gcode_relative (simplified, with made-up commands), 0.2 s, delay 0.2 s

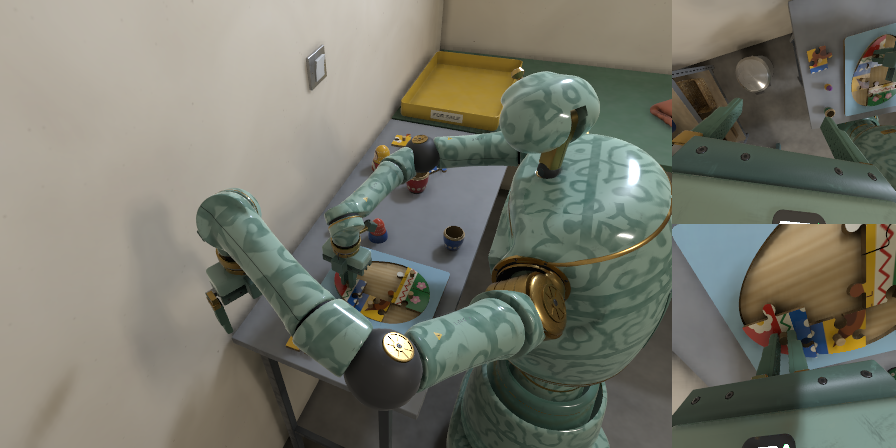R 506 94 42, 1 0 -100, -99 11 -1, 12. L 520 398 309, 1 -1 -100, -48 -88 1, 110. Base. Camera 150 748 939, 36 -63 -68, -90 -43 -8

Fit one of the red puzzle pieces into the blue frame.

T1 G91 G1 X0.6 Y0.0 Z-4.2 A0.0 B0.0 C0.0 S0.2
